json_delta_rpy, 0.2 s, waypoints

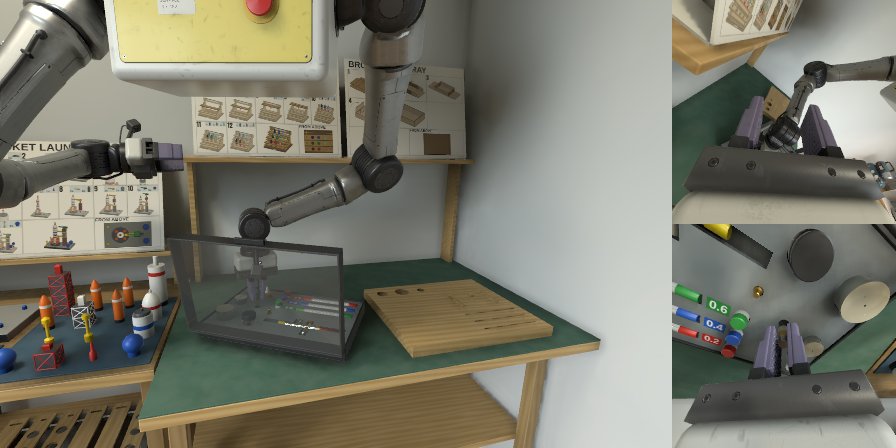R 208 49 68, 1 0 -100, -49 87 0, 12. L 255 250 391, 47 -88 0, -76 -41 50, 47. Base. Camera -562 -199 422, 97 7 -22, 7 -100 2

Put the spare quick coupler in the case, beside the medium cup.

{"right": {"position": {"x": 0.8, "y": -0.6, "z": -7.0}, "grip": 0.09}, "left": {"position": {"x": 0.0, "y": -0.2, "z": 0.1}}, "base": {"forward": 0.1, "left": 0.0, "turn_left": 0.0}}
